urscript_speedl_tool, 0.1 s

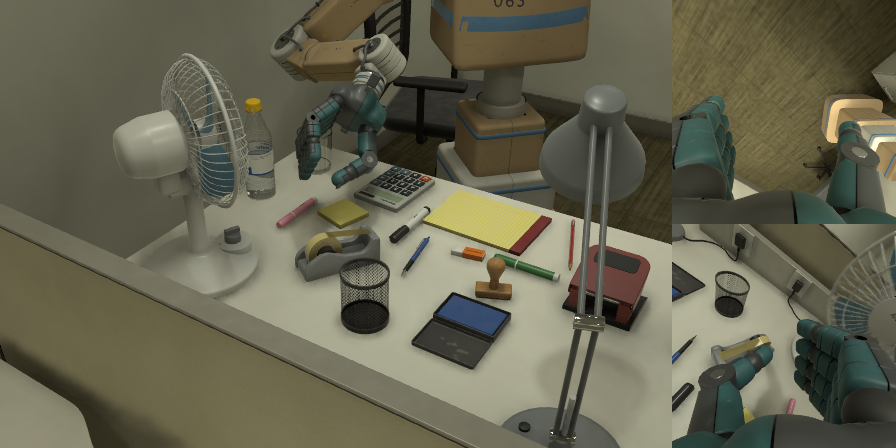R -36 647 1223, -42 48 -77, -87 -46 19, 33, tips 0 -30 180, 43 28 183, 14 28 183, -14 28 183, -43 28 183. L 1172 490 1473, 0 100 0, -98 0 -18, 156, tips 0 97 180, 43 -93 183, 14 -93 183, -14 -93 183, -43 -93 183. Camera 815, -2 53 85, 100 3 0

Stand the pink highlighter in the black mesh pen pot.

speedl(in_tool([-0.104, 0.047, 0.004, -0.12, -1.04, 0.34]), a=5) # right
rq_move(200) # right
set_thumb([0.000, 0.000, 0.000]) # right
set_index([0.000, 0.000, 0.000]) # right
set_middle([0.000, 0.000, 0.000]) # right
set_ring([0.000, 0.000, 0.000]) # right
set_little([0.000, 0.000, 0.000]) # right
speedl(in_tool([0.000, 0.000, 0.000, 0.00, 0.00, 0.00]), a=5) # left
rq_move(0) # left
set_thumb([0.000, 0.000, 0.000]) # left
set_index([0.000, 0.000, 0.000]) # left
set_middle([0.000, 0.000, 0.000]) # left
set_ring([0.000, 0.000, 0.000]) # left
set_little([0.000, 0.000, 0.000]) # left
